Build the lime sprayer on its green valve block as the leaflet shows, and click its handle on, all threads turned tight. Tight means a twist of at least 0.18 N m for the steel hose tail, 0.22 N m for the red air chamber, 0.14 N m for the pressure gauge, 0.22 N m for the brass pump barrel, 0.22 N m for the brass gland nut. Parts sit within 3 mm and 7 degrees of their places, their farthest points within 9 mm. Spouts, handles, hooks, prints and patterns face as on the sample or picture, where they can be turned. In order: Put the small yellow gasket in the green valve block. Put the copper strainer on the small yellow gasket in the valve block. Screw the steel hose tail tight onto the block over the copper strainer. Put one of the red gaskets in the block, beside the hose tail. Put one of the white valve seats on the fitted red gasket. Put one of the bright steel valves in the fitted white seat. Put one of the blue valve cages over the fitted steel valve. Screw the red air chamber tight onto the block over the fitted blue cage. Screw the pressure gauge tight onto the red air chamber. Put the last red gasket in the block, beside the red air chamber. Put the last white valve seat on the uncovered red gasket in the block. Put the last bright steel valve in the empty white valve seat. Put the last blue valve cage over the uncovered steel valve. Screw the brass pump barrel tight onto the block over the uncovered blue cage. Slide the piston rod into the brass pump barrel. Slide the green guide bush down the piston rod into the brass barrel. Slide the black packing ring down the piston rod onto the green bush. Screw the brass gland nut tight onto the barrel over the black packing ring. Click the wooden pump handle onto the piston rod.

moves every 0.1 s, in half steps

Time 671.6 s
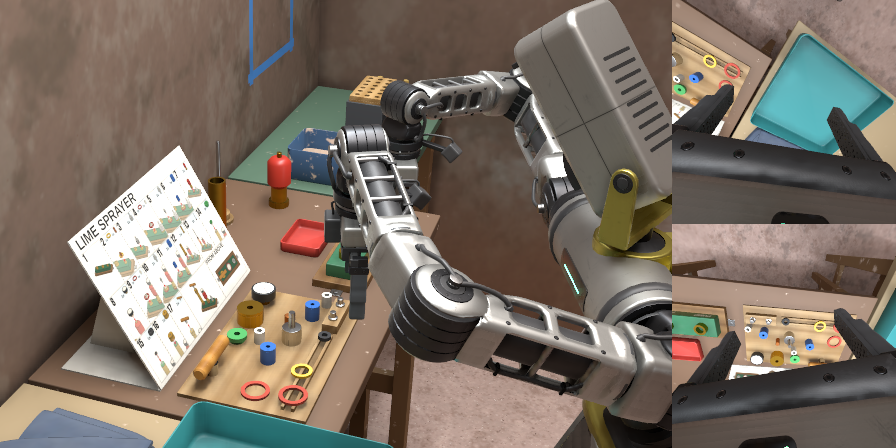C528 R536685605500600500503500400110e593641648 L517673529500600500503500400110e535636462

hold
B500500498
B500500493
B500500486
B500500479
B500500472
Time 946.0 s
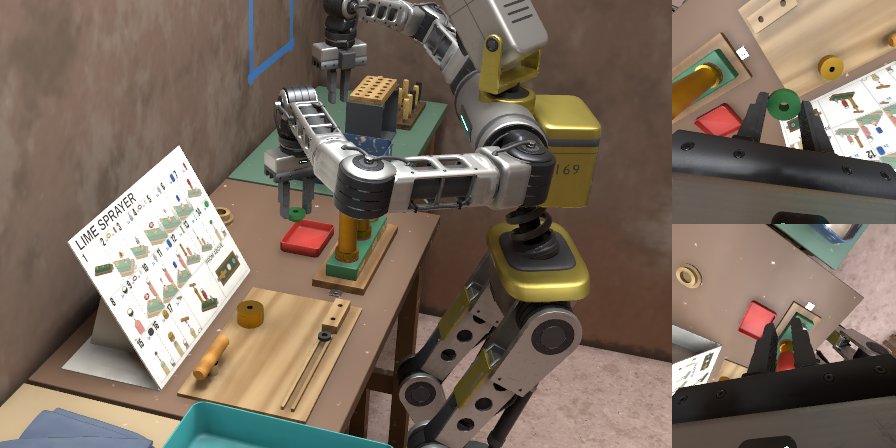C528 R512682742500600500589500545018e564650787 L494699643499600500416499446036e520652576

L540438556501462498500
L541438554500462500500e492456542
L541440554500462500500e495454546
L540440556500462500500e498454548
L540440556501462498500e500456549
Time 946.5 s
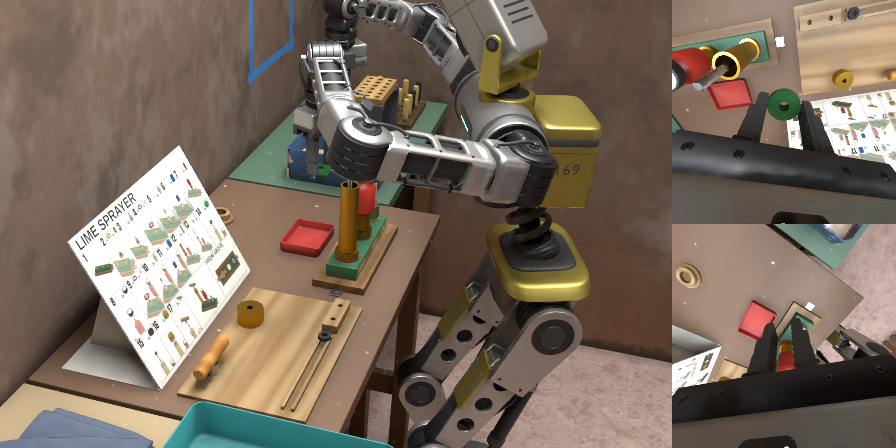C528 R512682742500600500589500545018e564650787 L505683658499600500439499421036e518641588

L542446557501462498500
L544458558500464500500
L536474551500472500500
L528486539500480500500
L514496518503488499500
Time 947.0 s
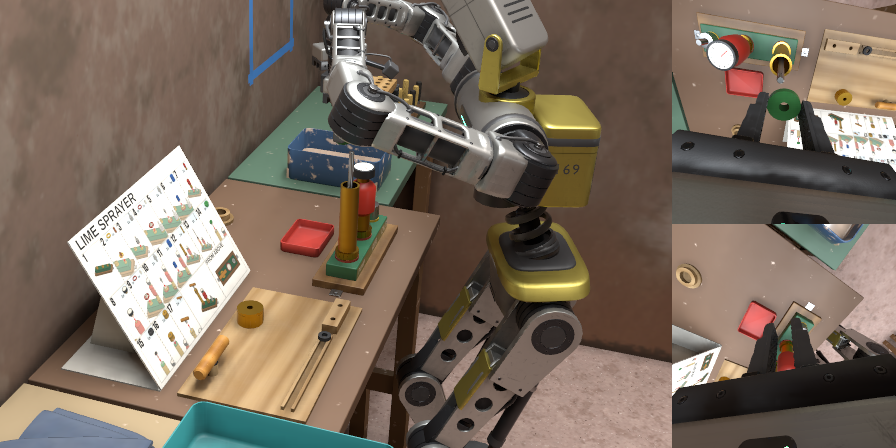C528 R512682742500600500589500545018e564650787 L515673671500600499463499407036e519633601

L506500506
L500502500500500500500
hold
hold
L510504495
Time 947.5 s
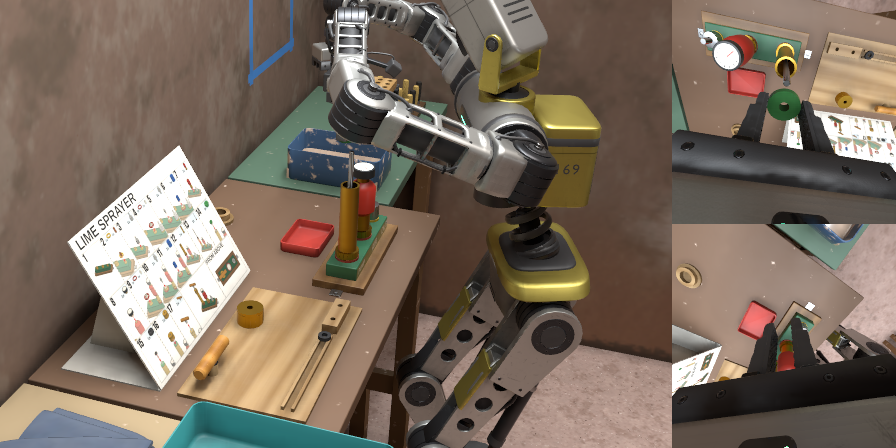C528 R512682742500600500589500545018e564650787 L516673672500600500465500406036e519633601

L520508491
L519512493
L511514497
L503524499
L500534500
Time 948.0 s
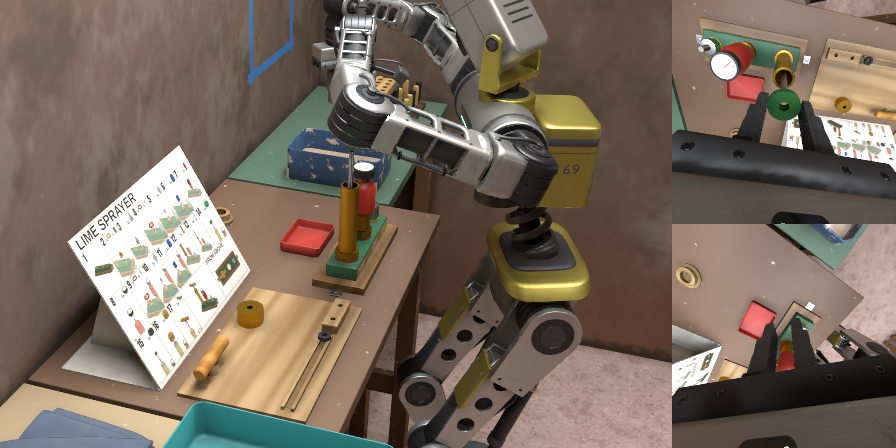C528 R512682742500600500589500545018e564650787 L519677671500600500465500406036e518634600

L500550500
L500564500
L500572500e492530495
L500570500e493528496
L500554500
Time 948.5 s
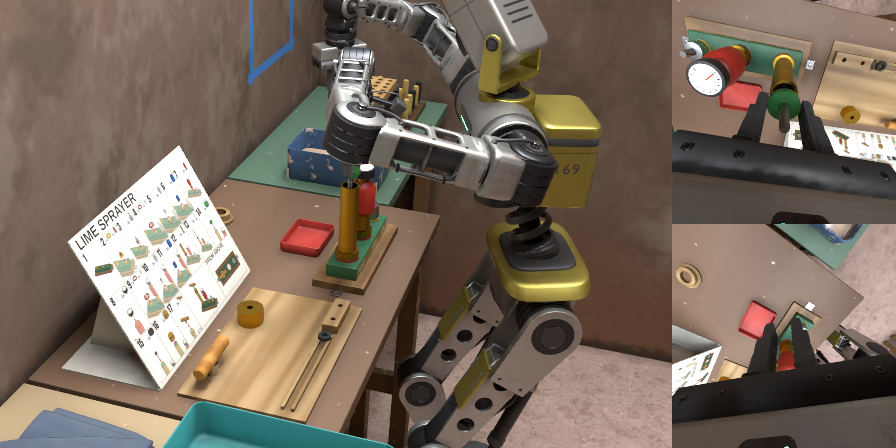C528 R512682742500600500589500545018e564650787 L519693671500600500465500406036e516642599

L500536500
L500518500
L500506500
hold
hold
L500500500500500500510
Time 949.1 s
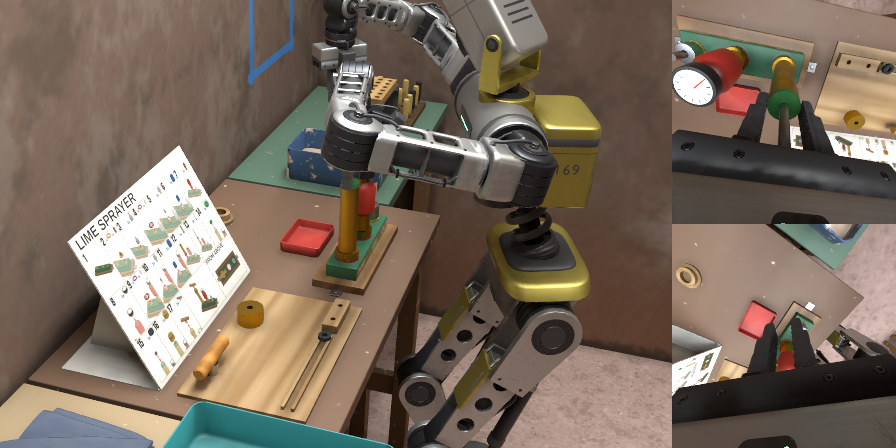C528 R512682742500600500589500545018e564650787 L519698671500600500465500406036e516644599

L500500500500500500509
hold
hold
L500486500
L500458500
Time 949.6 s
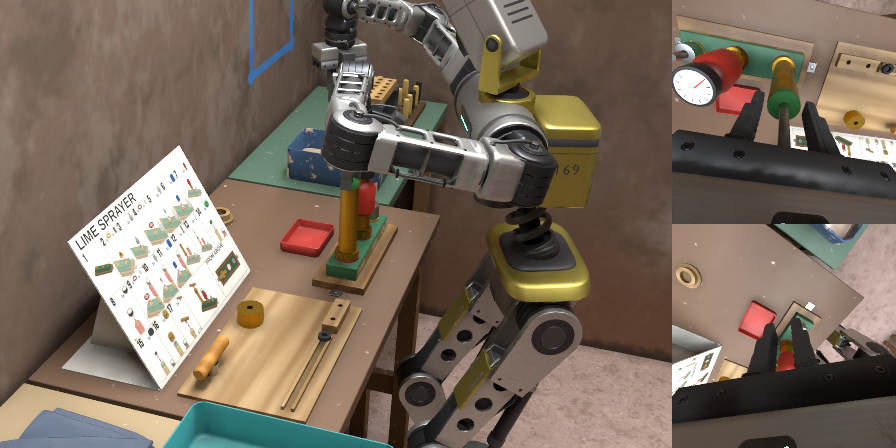C528 R512682742500600500589500545018e564650787 L519697671500600500465500406045e516644599

L500426500
L500402500
L500408493500494500493
L497438482500486500500
L492476460500476500500
